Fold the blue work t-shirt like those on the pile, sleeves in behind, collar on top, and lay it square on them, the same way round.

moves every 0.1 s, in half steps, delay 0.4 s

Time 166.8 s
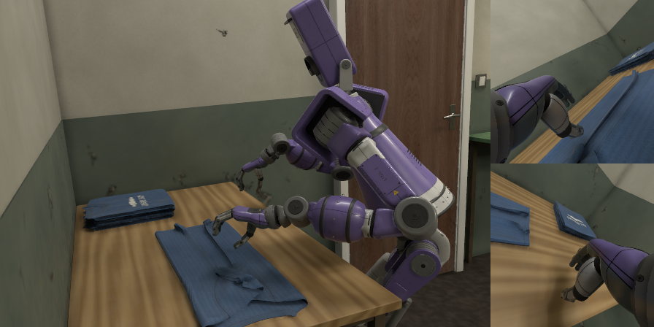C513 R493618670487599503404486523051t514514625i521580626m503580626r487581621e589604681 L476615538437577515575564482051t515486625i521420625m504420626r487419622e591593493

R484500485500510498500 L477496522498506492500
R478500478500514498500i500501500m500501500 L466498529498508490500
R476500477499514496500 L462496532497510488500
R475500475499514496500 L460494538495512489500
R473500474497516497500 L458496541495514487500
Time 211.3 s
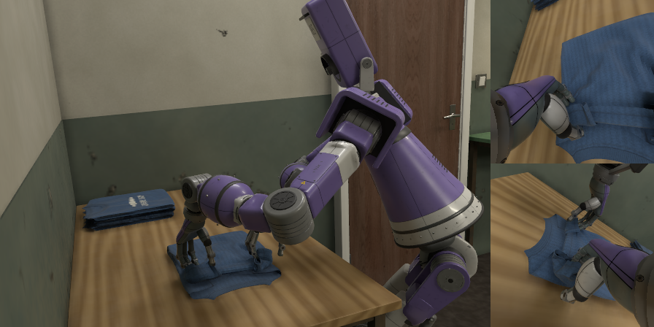C513 R504631541500600500400500490056t514511625i521582625m504582625r487583622e541592619 L459627523530593477573462443056t515489624i521418625m504418625r487417622e514577468

R510502475500492500500 L511504469500496502500
R510502473500492500500 L511502469502496501500
R510504475500494500500e506508480 L511504471502496501500
R510502475500494500500e511514479 L511504471502496501500
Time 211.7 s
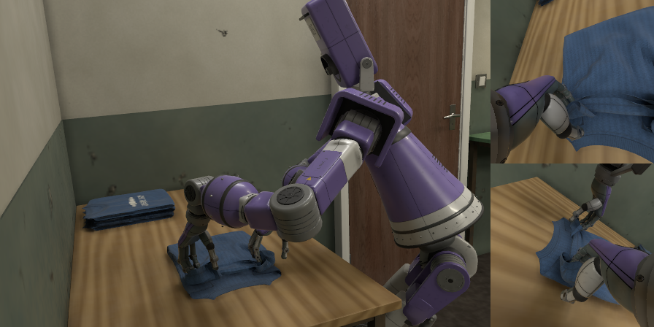C513 R506631536500600500401500486056t514511625i521582625m504583625r487583622e541594615 L462628517530593478575463445056t515489624i521418625m504418625r487417622e517574463

R509502477500492500500e512514481 L511502471502496501500
R507502478500492500500e512512483 L509502471500496502500
R507502480500494500500e512512483 L508504475500496502500
R508502482500494500500e509510487 L509504477503496503500
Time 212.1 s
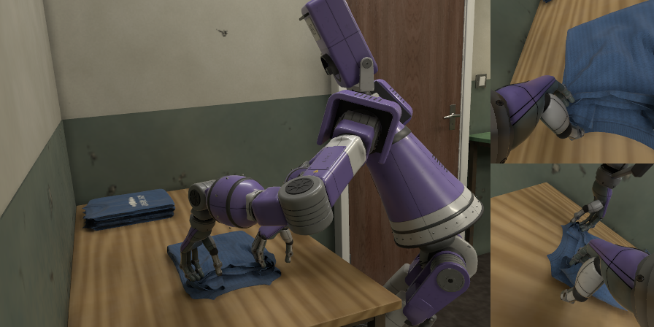C513 R509632530500600500402500480056t514511625i521582625m504583625r487583622e542595610 L464628511529594480577465447056t515489624i521418625m504418625r487417622e522568457

R507502486500494500500 L508502482503496503500
R504500491 L506498484503496503500
R502498493498496500500 L505498488503496503500
R503492495499496502500 L504494491503498503500
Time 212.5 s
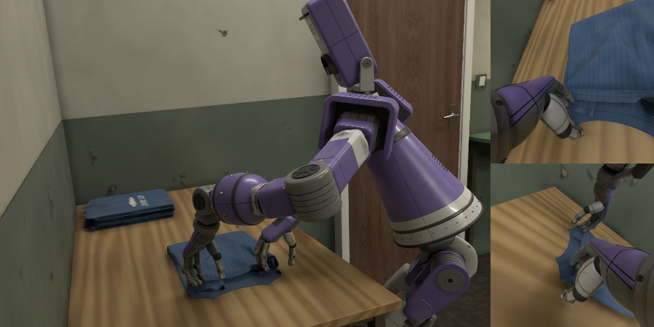C513 R510632526500600501403500475056t514511625i521582625m504583625r487583622e545598606 L466629505528594482579467449056t515489624i521418625m504418625r487417622e525560453

R501484496 L504486491503498505500
R501476496499498504500 L504476493504496507500
R501470498497496505500 L507472494506496509500
R500466498498496507500 L505468495507498511500
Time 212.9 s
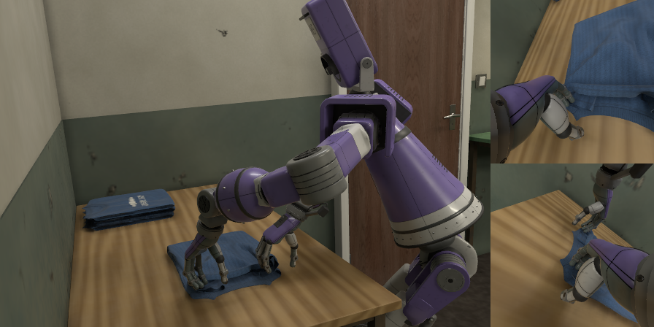C513 R511632523500600500404500471056t514511625i521582625m504583625r487583622e545598604 L467629502525595485581470450056t515489624i521418625m504418625r487417622e527551450

R500464498498498507500 L505466497507498511500
R500472498499500504500 L503472497506498507500
R500486500
hold
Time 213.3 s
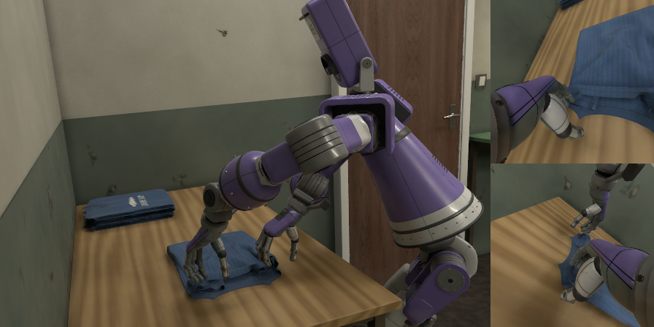C513 R511626523496600499405496469056t514511625i521582625m504583625r487583622e544597604 L468624501520597489584477451056t515489624i521418625m504418625r487417622e527537450

R500500500
hold
R498498507500502500500t501502500m500499500r500496500 L498498507500502502500t500499500r500504500
R492494516500508500500t501508500i500497500m500498500 L490496517500504502500t501493500i500503500m500502500
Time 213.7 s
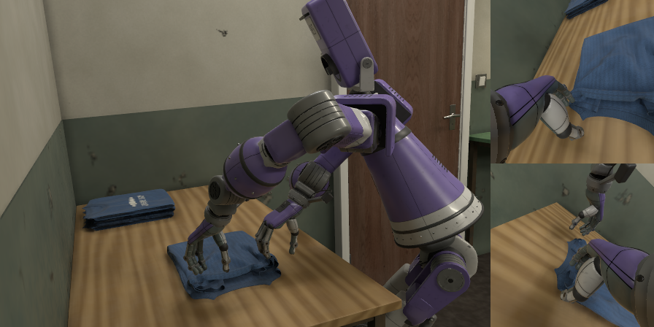C513 R511621522493600498405493469056t514511625i521582625m504583625r487583622e543596604 L468619500515598492585483451056t515489624i521418625m504418625r487417622e528527451

R488492528500512500500t500503500i500498500r500498500e495496514 L484494527500506502500t500497500i500502500r500502500
R486492534500514500500t500504500i500498500r500499500 L481494533500508502500t500496500i500502500r500501500
R484490537500516500500t500511498i499493499m500496499 L480492538503508503500t501489498i500507499m500504499
R483490539502518500500t500502500i500498500m500499500e494492518 L477492541503510503500t500498500i500502500m500501500
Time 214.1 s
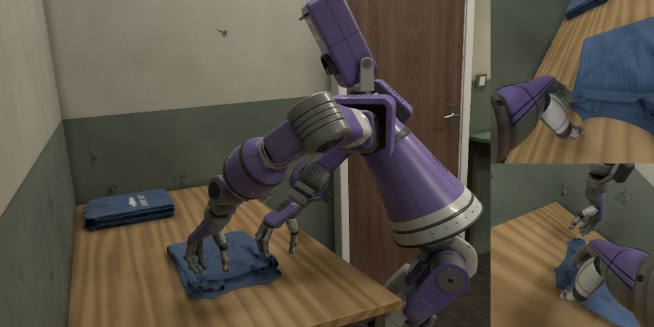C513 R511621523493600498405493470055t515512625i521582625m504582625r487581622e543596604 L468619501515599492585483450055t515488624i521418625m504418625r487419622e528527451

R482490544502520500500t500496500m500498500e485480524 L475492541503510503500t500503500m500501500
R480490546502522500500e480474529 L473494543503510503500
R479492548500522500500e479470532 L473494550501512504500
R476492553500524498500e476464537 L472494554501512504500
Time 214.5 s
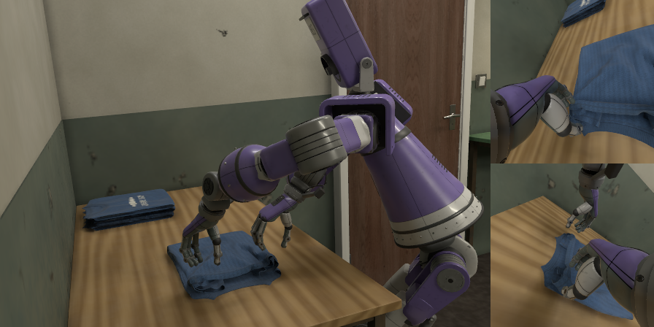C513 R508619531493600499402493482041t515522624i521577625m504579625r487579622e543596608 L464617509512599492582485445042t515479624i521423625m504421625r487421622e527537450

R474492556500526498500e476458537 L470496557503512503500
R476494555500526498500e481460533 L472498556503514503500
R476496555500526498500e487466532 L470496557501514504500
R474496556500526498500e487464532 L470496557500512502500
